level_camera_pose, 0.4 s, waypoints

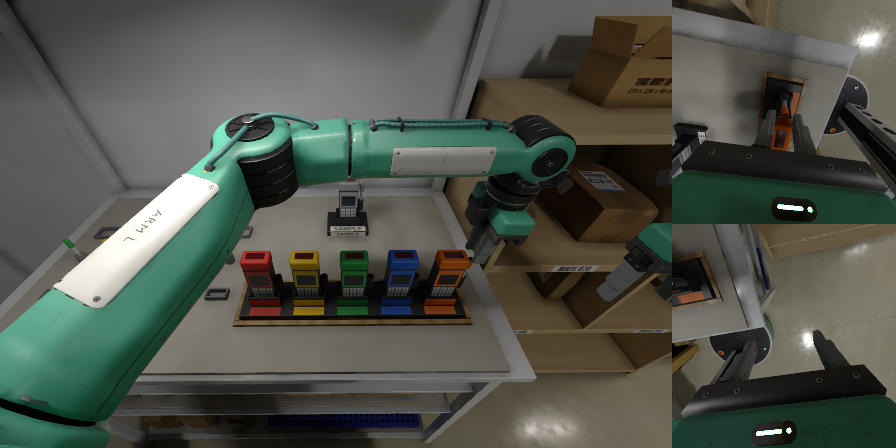R 454 352 234, 1 100 0, 100 -1 1, 80. L 263 383 344, -2 100 0, 1 0 -100, 24. Base. Camera 570, 0 68 74, 100 0 0
R614588308501600500600499501080 L566596336498600500501500400024 B500500500

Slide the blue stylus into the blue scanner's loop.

R613588308 L549590340
